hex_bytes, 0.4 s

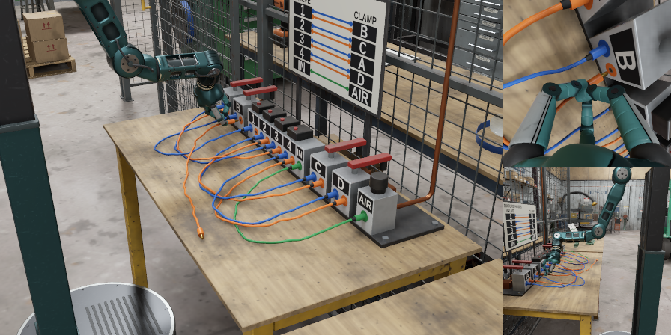R -102 724 1852, 39 88 26, 84 -23 -50, 4, tips 0 -8 151, -10 -6 134, -10 6 152. Base. Camera 1605, -1 44 90, 100 2 0

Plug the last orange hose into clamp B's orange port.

85F847840800800800FFF800800800800800800800800800800800800
